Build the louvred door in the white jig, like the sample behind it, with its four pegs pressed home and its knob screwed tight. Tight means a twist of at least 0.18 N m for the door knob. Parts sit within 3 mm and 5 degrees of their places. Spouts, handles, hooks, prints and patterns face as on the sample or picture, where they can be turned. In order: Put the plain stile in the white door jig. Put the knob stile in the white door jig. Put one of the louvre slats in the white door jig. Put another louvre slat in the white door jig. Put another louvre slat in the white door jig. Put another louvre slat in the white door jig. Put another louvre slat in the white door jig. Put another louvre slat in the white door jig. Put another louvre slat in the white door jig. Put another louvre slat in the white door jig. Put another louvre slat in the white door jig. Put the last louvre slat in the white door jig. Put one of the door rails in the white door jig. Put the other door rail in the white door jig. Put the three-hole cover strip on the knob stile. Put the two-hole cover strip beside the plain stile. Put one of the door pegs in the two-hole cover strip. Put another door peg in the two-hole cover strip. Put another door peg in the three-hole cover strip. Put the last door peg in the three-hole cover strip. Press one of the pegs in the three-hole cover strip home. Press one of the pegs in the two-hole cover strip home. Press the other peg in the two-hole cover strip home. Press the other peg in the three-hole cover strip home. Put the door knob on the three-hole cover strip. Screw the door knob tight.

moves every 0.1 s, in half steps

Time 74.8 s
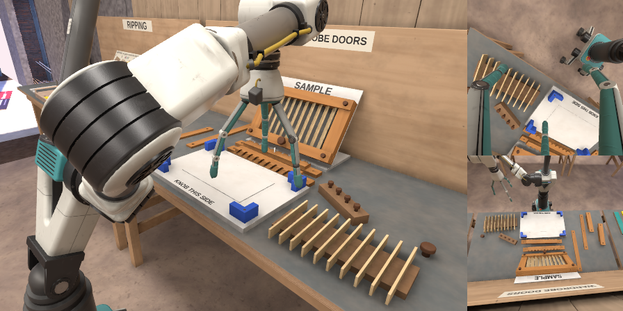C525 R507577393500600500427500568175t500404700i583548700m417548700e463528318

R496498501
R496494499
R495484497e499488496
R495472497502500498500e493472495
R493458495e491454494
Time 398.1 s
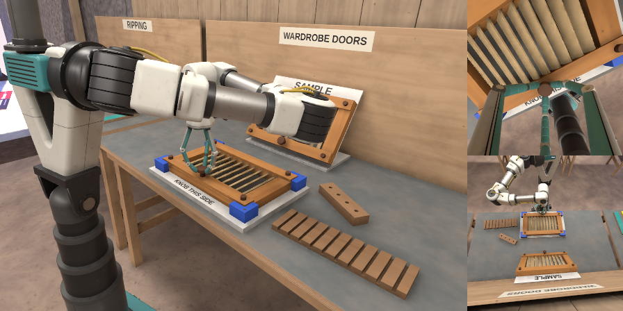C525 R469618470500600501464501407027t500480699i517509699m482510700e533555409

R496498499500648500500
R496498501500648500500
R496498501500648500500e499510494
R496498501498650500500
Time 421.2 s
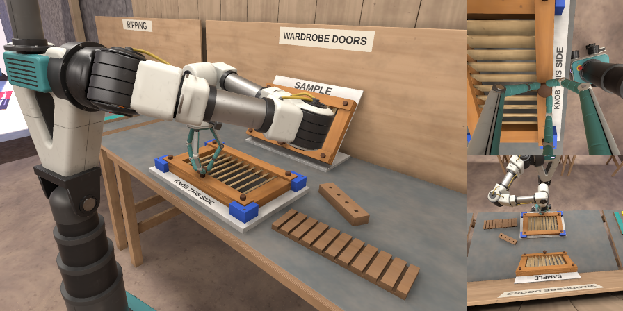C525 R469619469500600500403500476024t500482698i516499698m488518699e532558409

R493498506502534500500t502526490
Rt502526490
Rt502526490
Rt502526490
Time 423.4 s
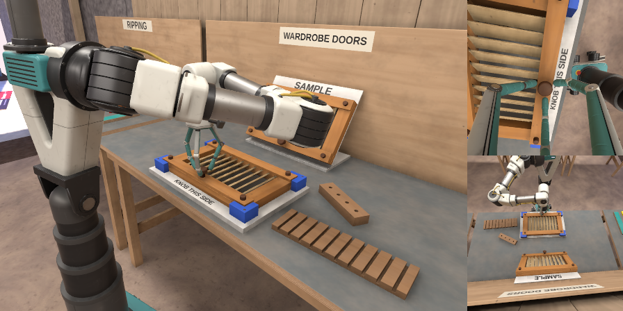C525 R469619470500600500407500462042t500473699i524513699m477514699e532557410

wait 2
Rt500509500i495497500m505497500
Rt500512499i493495499m507496499
Rt500516497i490493497m510494498
Rt500519495i488491496m512492497
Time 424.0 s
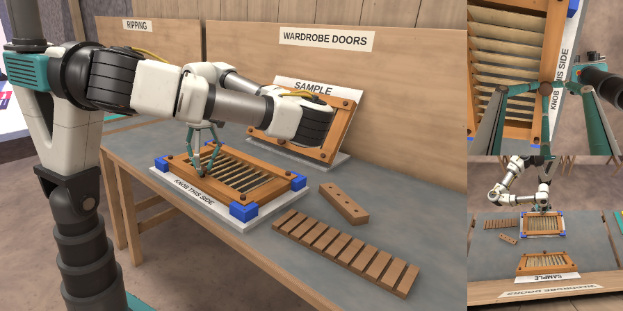C525 R469618470500600500407500462028t500481701i518511701m482511701e532557410

Rt500521493i486489494m514490495
Rt500521492i484487493m516488494
R494500499
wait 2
R493500497500508500500
R491500496500518500500
R491500496500528500500
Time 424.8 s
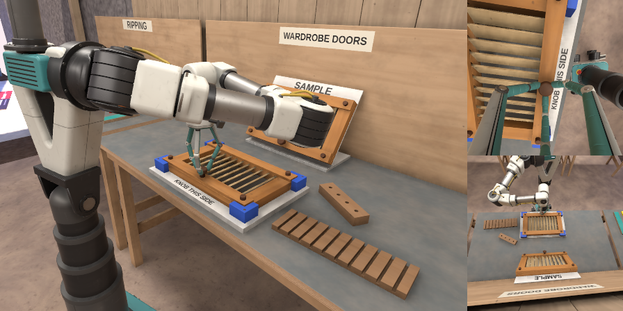C525 R469618470500600500406500466027t500482701i518510700m483511700e532557410

R491500498500536500500
R493500497500542502500
R493500497500544502500
R493500495500546500500t500504499i493501499m500497499
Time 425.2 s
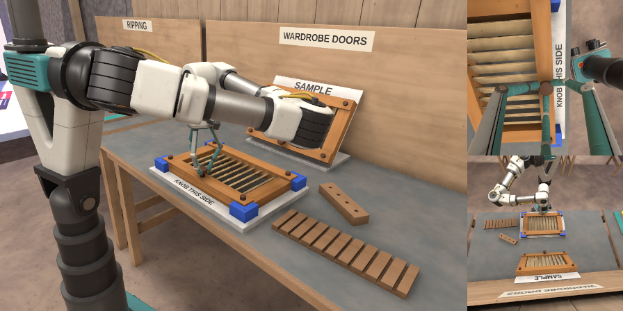C525 R469618471500600501401500486027t500482701i521507700m486511700e532558409

R493500495498542500500t500506498i487503498m498494499
R491500498500532500500t500509497i483506497m498491498
Rt500513495i480505495m501489497
Rt500516494i480499494m505492497
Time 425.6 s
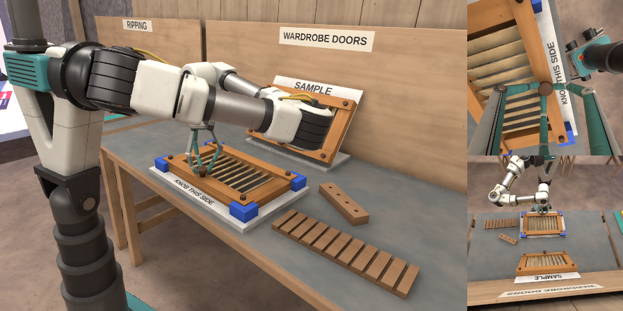C525 R469618470500600500400500505028t500481700i513517700m481505699e531559409

Rt500519493i485488494m509497497
hold
hold
R491498498498514500500t500505500i511484501m506510502
R491498498498526500500t500508500m509514502
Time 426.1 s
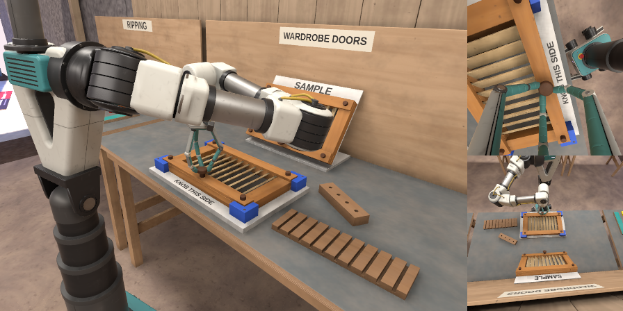C525 R469619470500600501400500507027t500481700i510519699m482505699e531559410

R493498497498538500500t500511500i511484502m511516503
R495500497500540502500t500517498i504482499m509508501
R493500497500532502500t500520495i496488498m501496500
Rt500520492i488496496m493485497
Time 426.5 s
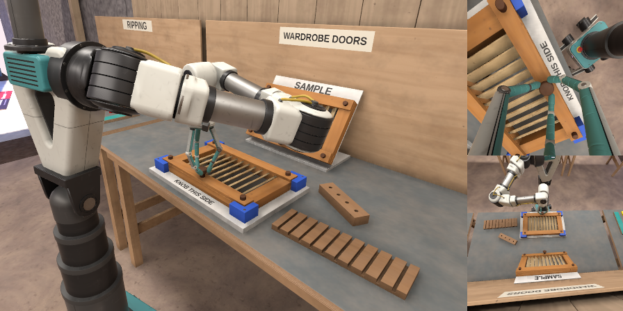C525 R470618470500600500404500527029t500483702i523496700m492521702e531560409

hold
Rt500501496i493518500m493482496
Rt500501496i494519500m498484495
Ri495519500m503488495
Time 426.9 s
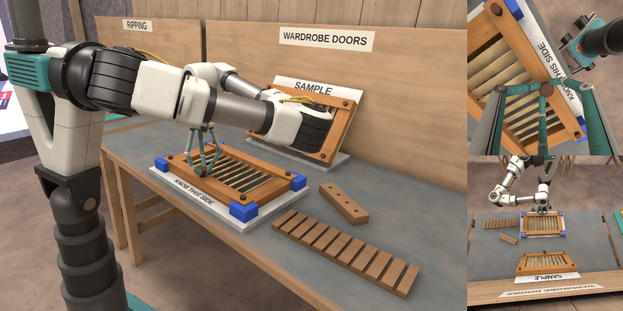C525 R469619470500600500405500530028t500482699i520509700m479501698e531560409

Rt500496498i499515499m498495497
Rt500487499i515509500m485510501
Rt500485499i514499501m485515503
Rt500486501i508492501m489514503
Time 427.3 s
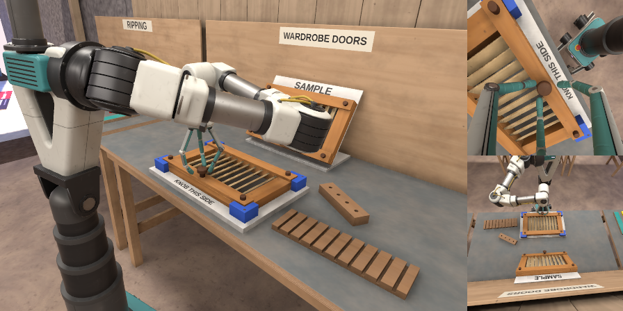C525 R468619470500600500405500530053t500468697i528521699m468505697e531560410

Rt500498502i500493500m501508502
Rt500504502i498498500m506504501
Rm506503501
Rm504502501
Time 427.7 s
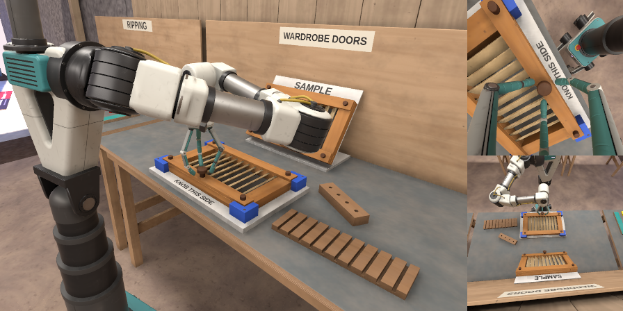C525 R469619470500600500405500530052t500468699i528515700m471514699e531560409

Rt500501500i499500500m502501500
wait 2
Rm500501500
hold
R498494500
R498482500
R498468500
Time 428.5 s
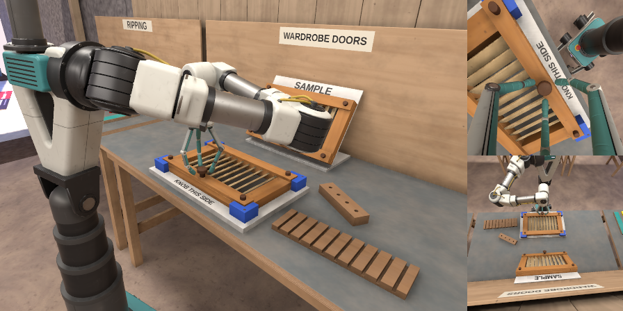C525 R469618470500600500405500530050t500469699i527515700m473516699e531560409

R496452499
R496438499e508468507
R496420499e511448512
R498406500e515424511
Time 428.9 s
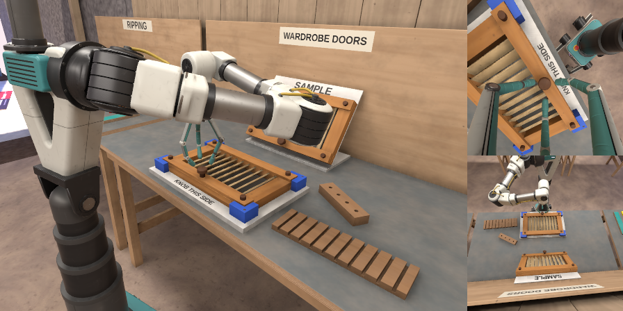C525 R469609470500600500405500530050t500469699i527515700m473516699e532555412

R496398501e514404509
R496400499e513398503
R496412499e510412498
R496432499e505440497
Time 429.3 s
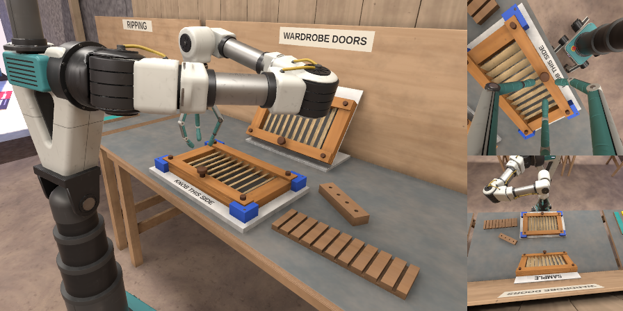C525 R468594470500600500405500530050t500469699i527515700m473516699e534540414

R498458500e503466493
hold
hold
hold
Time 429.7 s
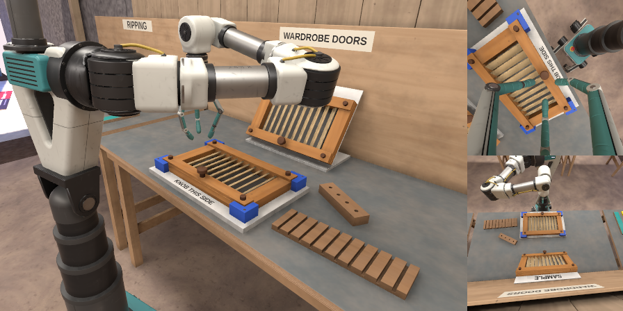C525 R469589470500600500405500530050t500469699i527515700m473516699e534536414

hold
hold
hold
hold
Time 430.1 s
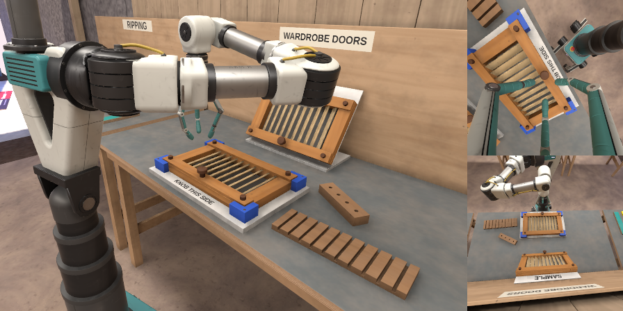C525 R469589470500600500405500530050t500469699i527515700m473516699e534536414

hold
hold
hold
hold
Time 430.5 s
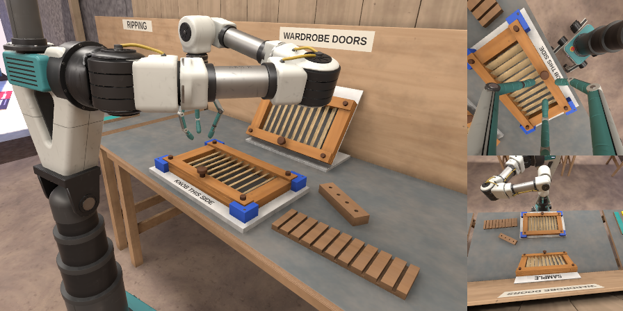C525 R469589470500600500405500530050t500469699i527515700m473516699e534536414

done
